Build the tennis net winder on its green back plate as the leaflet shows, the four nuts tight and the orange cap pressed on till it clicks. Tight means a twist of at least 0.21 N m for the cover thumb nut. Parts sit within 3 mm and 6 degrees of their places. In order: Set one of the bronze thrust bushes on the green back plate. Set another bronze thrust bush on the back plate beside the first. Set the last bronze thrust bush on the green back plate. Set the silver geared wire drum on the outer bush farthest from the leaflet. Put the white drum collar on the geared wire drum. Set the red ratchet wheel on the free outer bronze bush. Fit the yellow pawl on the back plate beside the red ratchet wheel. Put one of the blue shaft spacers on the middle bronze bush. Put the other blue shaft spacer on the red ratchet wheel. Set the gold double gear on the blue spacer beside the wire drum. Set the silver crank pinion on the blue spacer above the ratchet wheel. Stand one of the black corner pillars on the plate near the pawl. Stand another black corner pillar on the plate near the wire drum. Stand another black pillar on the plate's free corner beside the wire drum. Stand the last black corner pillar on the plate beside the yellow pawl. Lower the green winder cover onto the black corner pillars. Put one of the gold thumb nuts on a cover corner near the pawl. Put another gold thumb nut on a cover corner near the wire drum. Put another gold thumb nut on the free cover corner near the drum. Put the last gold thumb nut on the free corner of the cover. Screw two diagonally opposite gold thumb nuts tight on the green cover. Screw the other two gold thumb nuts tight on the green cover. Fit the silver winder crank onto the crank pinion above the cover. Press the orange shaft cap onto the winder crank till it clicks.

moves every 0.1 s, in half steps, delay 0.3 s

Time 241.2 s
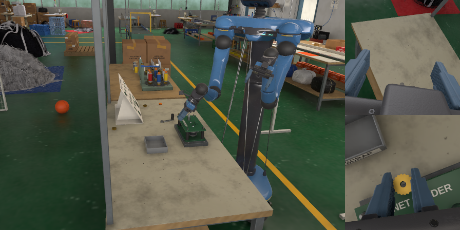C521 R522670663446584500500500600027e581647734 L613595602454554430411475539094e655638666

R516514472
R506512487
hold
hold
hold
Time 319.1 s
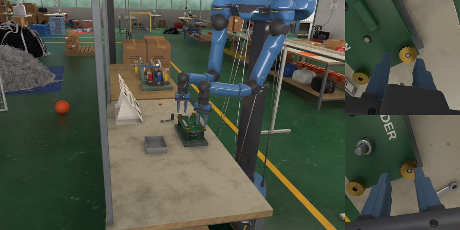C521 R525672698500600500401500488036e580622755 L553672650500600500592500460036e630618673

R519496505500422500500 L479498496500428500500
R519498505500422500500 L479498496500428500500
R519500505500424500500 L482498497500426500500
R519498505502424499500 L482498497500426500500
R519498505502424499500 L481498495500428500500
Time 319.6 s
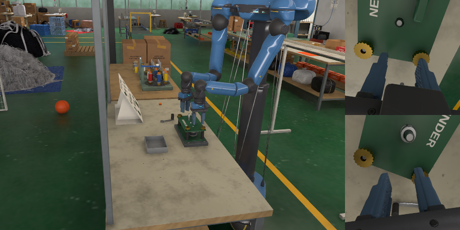C521 R531671699500600500436500423036e584623758 L548671649500600500596500529044e624615671

R519500505500422500500 L481498495500428500500
R519500505500422500500 L482498497500428500500
R519498505500424500500 L479498496500426500500
R519498505500424500500 L479500496500426500500
R519500505500422500500 L479500496498428501500
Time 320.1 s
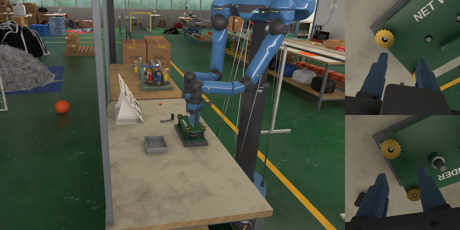C521 R536671700500600500505500400044e586623762 L542671648500600500554500584044e619613670

R518500503502424499500 L482500497498428501500
R518500503502426499500 L482500497500430500500
R519500505500430500500 L484498496501434502500
R516500504500434500500 L484500496500440500500
R514500503500446500500 L486500497500450500500
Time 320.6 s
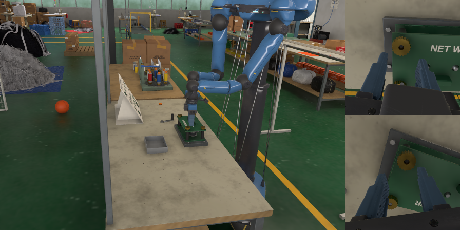C521 R541670702499600500571501429044e589622765 L537671647500600500487500599044e614610669

R511500503500462500500 L490498499500464500500
R505500501500478500500 L496500500500480500500
L497500499500492500500
R500500500500498500500
hold
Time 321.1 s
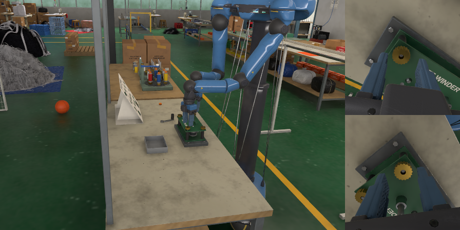C521 R545671702499600500597501478044e591622768 L533671646500600500439500580044e609607668

hold
R501518502501500497496 L504516500501500502496
R501534502 L506532499
R500538500 L505538497498500501500
R500534500 L501532497
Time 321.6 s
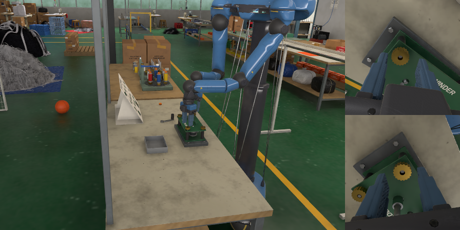C521 R546671702499600500598501482044e591622768 L532671646500600500437500577044e609607667

R500522500 L500518500
hold
hold
R501498502500500500460 L501500502500500500460
hold
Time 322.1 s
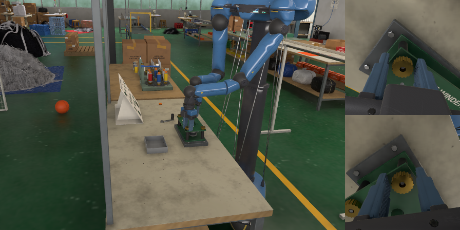C521 R545679702501600501598500482040e591622768 L533679646500600500436500577040e609607667

hold
hold
hold
hold
R502500499500508500500 L500500500500508500500
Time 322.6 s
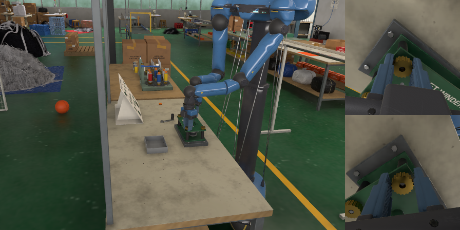C521 R546679703500600500598500482028e591622768 L533679646499600500436500577027e609607667

R502500499500546500500 L500500500500546500500
R502500499500588500500 L500500500500588500500
R500500500500606500500 L500500500500606500500
R500500500500608500500 L500500500500608500500
R500500500500608500500 L500500500500608500500
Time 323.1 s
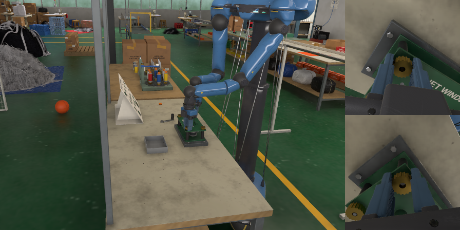C521 R546679703501600500594500467027e591622768 L533679646499600500449500586027e609607667

R500500500500608500500 L500500500500608500500
R500500500501608502500 L500500500498608501500
R500500500501608502500 L501500502498608501500
R500500500502610499500 L501500502500610500500
R500498500502610499500 L501500502498610501500
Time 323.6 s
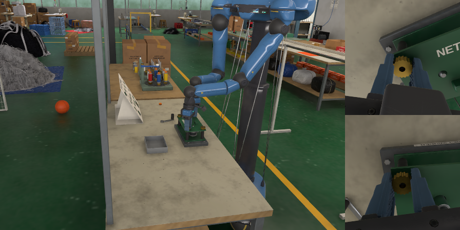C521 R546679703501600500520500402027e591622768 L533679645499600500547500588027e609607667

R498498501500608500500 L501500502498608501500
R499498503500608500500 L501500502500608500500
R499498503503608501500 L501500502500608500500
R501498502503608501500 L501500502498608501500
R501498502500608500500 L503498501498608501500
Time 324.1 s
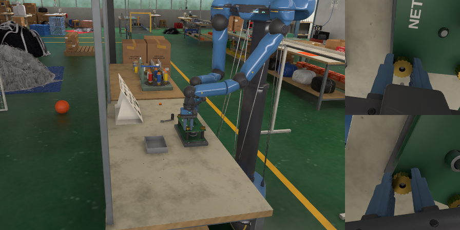C521 R546679702501600500426500433027e591622768 L533679645499600500600501503027e609607667

R501498502500602500500 L503498501498602501500
R501498502502564499500 L503498501500564500500
hold
R501498502500502500500
hold
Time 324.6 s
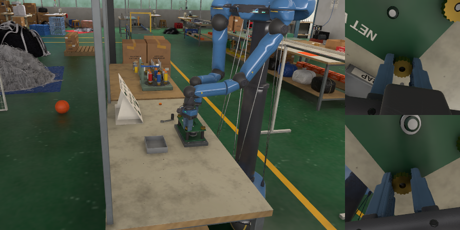C521 R545680702500600500404500528027e591622768 L533679645499600500555501417027e609607667

R501498502500500500515 L503498501500500500515
R501498502500500500509 L503498501500500500509
hold
hold
hold
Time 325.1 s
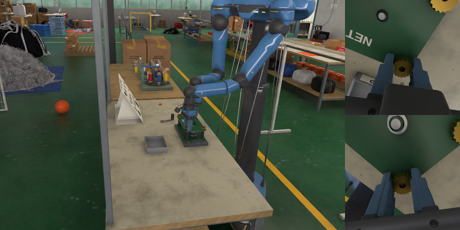C521 R545680702500600500407500537027e591622768 L533679645499600500546501411029e609607667

R500500500
R500500500500492500500 L500500500500492500500
R500500500500454500500 L500500500500452500500
R500500500500412500500 L500500500500412500500
R501500502500394500500 L500498500500396500500
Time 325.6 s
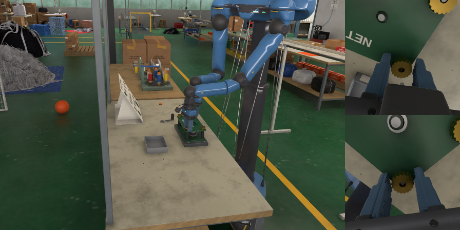C521 R546679703500600500407500536036e591622768 L533679646499600500548501412036e609607667

R501498502500392500500 L501498502500392500500
R500498500500392500500 L501500502500390500500
R502500499500392500500 L500500500500392500500
R502500499499392498500 L500500500502392499500
R500500500499392498500 L500500500502392499500
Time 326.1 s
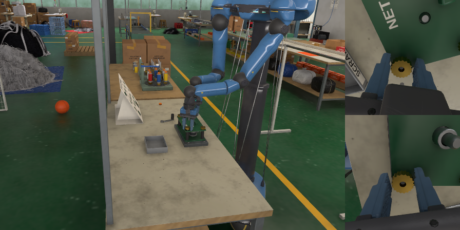C521 R546679703500600500412500453036e591622768 L533679646499600500598501479036e609607667

R498500501500392500500 L500500500500392500500
R500500500500392500500 L500498500500392500500
R500498500500392500500 L500498500500392500500
R500498500500392500500 L500498500500392500500
R500500500500392500500 L500500500500392500500
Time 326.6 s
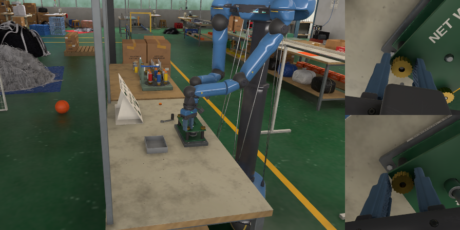C521 R545679703500600500496500400036e591622768 L533679646500600500567500574036e609607667

R500500500500390500500 L500500500501392502500
R501500502500390500500 L500500500501390502500
R501500502499392498500 L501500502502390499500
R500500500499392498500 L500500500502392499500
R500498500500392500500 L500498500500392500500
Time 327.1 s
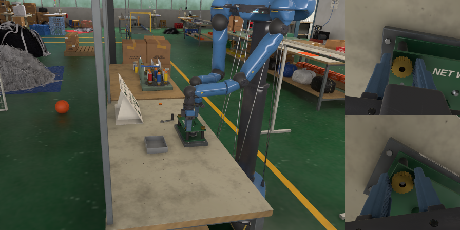C521 R545679702500600500585500447036e591622768 L533679646499600500470500595036e609607667

R500498500498392501500 L500498500500392500500
R502500499498392501500 L500500500500392500500
R502500499500392500500 L500500500500392500500
R500500500500390500500 L501500502500392500500
R500500500500392500500 L500500500501392502500
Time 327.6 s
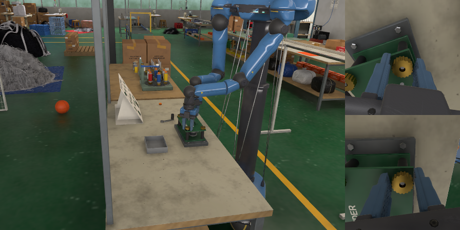C521 R546679703501600500589500546036e591622768 L533679646500600500403500522036e609607667

R500500500500392500500 L500500500501392502500
R500498500500390500500 L502498499500390500500
R501498502500392500500 L500498500500392500500
R501500502498392501500 L500500500500392500500
R500500500497400499500 L501500502500400500500
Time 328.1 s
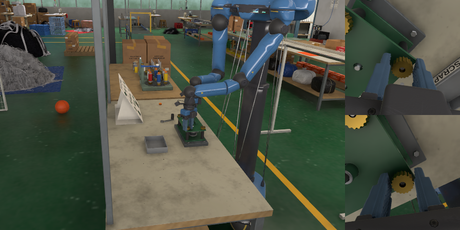C521 R546679702501600500505499600036e591622768 L533679646499600500432500427036e609607667

R500500500500438500500 L501500502500438500500
R500500500500480500500 L500500500500478500500
hold
R500498500500500500464 L500498500500500500464
hold
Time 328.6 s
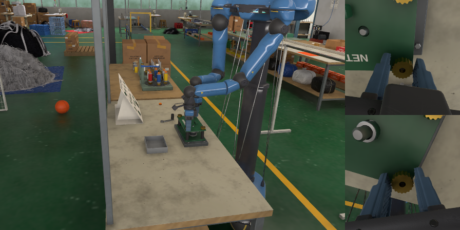C521 R546679703500600500432500574036e591622768 L533679646500600500504500400036e609607667

hold
R500500500
hold
hold
R500500500500508500500 L500500500500508500500
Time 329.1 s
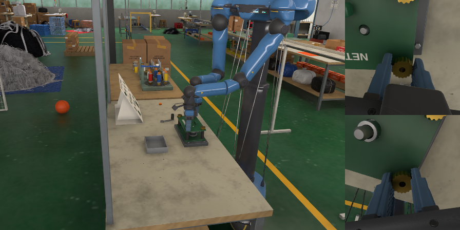C521 R546679703500600500432500573027e591622768 L533679646500600500505500400027e609607667

R500500500500546500500 L500500500500548500500
R500500500500588500500 L500500500500588500500
R500500500500606500500 L500500500500604500500
R500500500500608500500 L500500500500608500500
R500500500500608500500 L501500502500608500500
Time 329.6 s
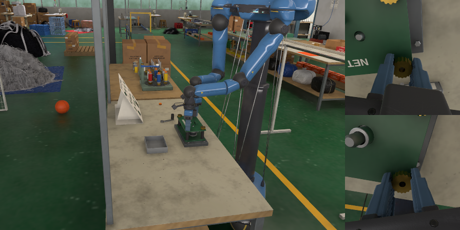C521 R546679703500600500452500588027e591622768 L533679646499600500480500402027e609607667

R500500500502608499500 L501500502500608500500
R500500500502608499500 L501500502500610500500
R500500500500608500500 L501500502500610500500
R501500502502608499500 L501500502498608501500
R501500502502610499500 L501500502498608501500
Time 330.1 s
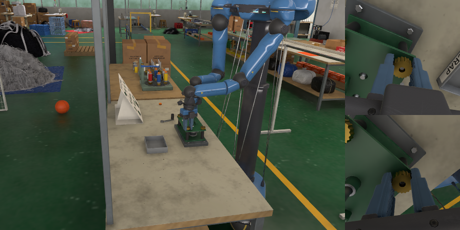C521 R546679702501600500551500586027e591622768 L533679645499600500406500467027e609607667

R501500502502610499500 L501500502500608500500
R501500502502608499500 L503500501500610500500
R501500502502608499500 L503500501500610500500
R501500502502610499500 L503500501500608500500
R501498502502610499500 L503500501498608501500
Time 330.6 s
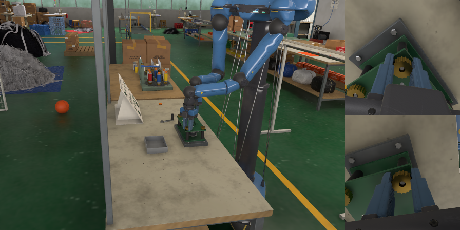C521 R545679702500600500600500499027e591622768 L533679645499600500424499565027e609607667

R501498502500608500500 L503498501498608501500
R501498502500608500500 L503498501499608498500
R501498502500608500500 L503498501497608499500
R503498501500608500500 L503498501498610501500
R503498501502608499500 L503498501498610501500
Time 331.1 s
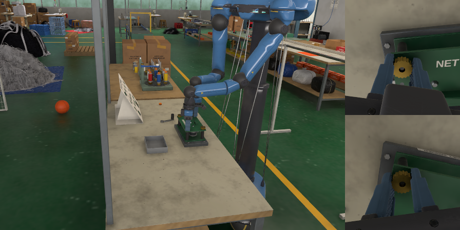C521 R545679702500600500549500413027e591622768 L533679646499600501518500598027e609607667

R503498501502608499500 L503498501498608501500
R503498501500608500500 L502498499498608501500
R503498501500608500500 L502498499498608501500
R503498501502610499500 L502498499498608501500
R502498499502610499500 L502498499498608501500
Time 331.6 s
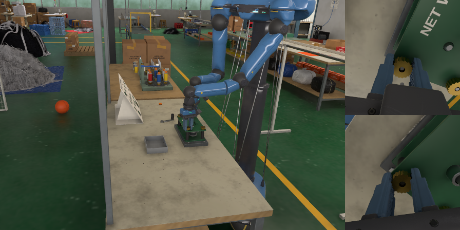C521 R545680703501600500450500413027e591622768 L533679646499600501594500534027e609607667

R502498499502608499500 L502498499498610501500
R502498499502608499500 L502498499498608501500
R502498499500600500500 L502498499498600501500
R502498499500562500500 L500498500500562500500
R500498500500522500500 L500498500500522500500
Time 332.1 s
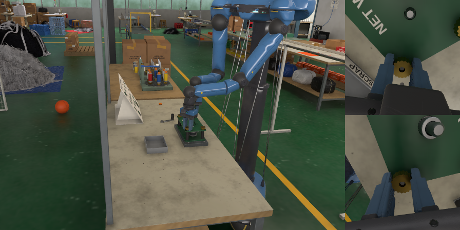C521 R545680703500600500400500500027e591622768 L533679646500600500577500436027e609607667

hold
hold
hold
hold
hold
L500496500
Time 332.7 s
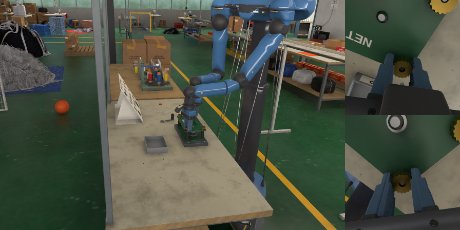C521 R546680703501600500407500537027e591622768 L533679646500600500547500412027e609607667

hold
hold
R500498500500500500514 L500496500500500500515
R500498500500500500509 L500496500500500500509
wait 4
R502500499500474500500 L502500499500474500500
R502500499500430500500 L502500499500430500500
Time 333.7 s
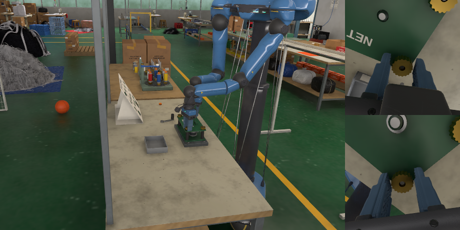C521 R545679703500600500407500537036e591622768 L533679646500600500547500412036e609607667

R500500500500402500500 L500500500500402500500
R501498502500394500500 L500500500500394500500
R501498502500392500500 L500498500500392500500
R500500500500390500500 L500498500500390500500
R500500500500392500500 L501500502500392500500
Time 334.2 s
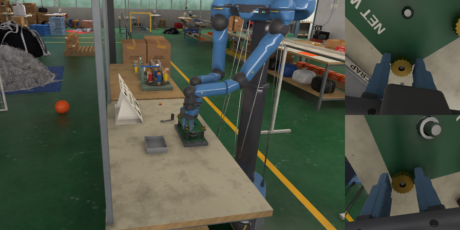C521 R546679702500600500401500483036e591622768 L533679645500600500586500450036e609607667

R500500500499392498500 L501500502500392500500
R500500500499392498500 L500500500500392500500
R500500500500392500500 L500498500501392502500
R500498500500392500500 L500498500501392502500
R500498500500392500500 L500500500502392499500
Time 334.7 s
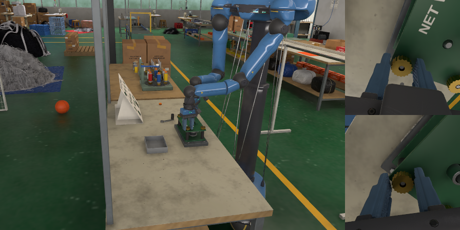C521 R546679702501600500466500406036e591622768 L533679646500600500587501550036e609607667

R500500500500392500500 L500500500502392499500
R501500502500392500500 L500500500500392500500
R501500502500392500500 L500500500500392500500
R500500500500392500500 L500498500500392500500
R500500500500392500500 L500498500501392502500
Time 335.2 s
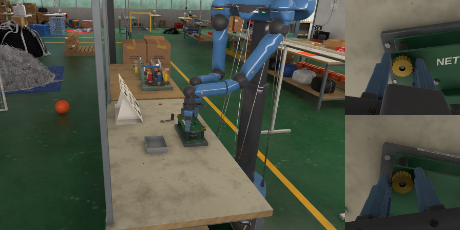C521 R546679702500600500564500423036e591622768 L533679645500600500501500600036e609607667

R500498500499392498500 L500500500501392502500
R500498500499392498500 L503500501502392499500
R500500500498392501500 L500498500502392499500
R500500500498392501500 L500500500500392500500
R500500500500390500500 L500500500500390500500
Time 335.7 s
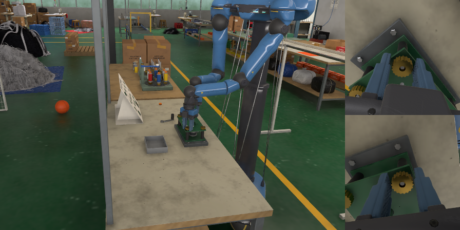C521 R546679703501600500599499516036e591622768 L533679645499600500414499551036e609607667

R500498500500392500500 L501500502500392500500
R502498499500392500500 L500498500500392500500
R502500499500390500500 L500500500501392502500
R500500500500390500500 L500500500501390502500
R501500502498392501500 L500500500500392500500
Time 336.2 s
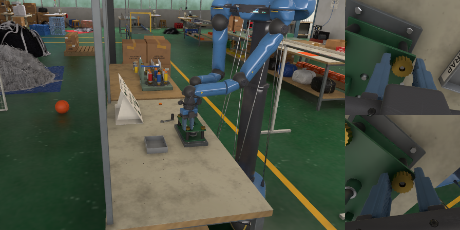C521 R545679703501600500536500593036e591622768 L533679646500600500412500452036e609607667

R501500502498392501500 L500498500500392500500
R500500500500416500500 L501498502500416500500
R500498500500462500500 L501500502500460500500
L500500500
R500500500
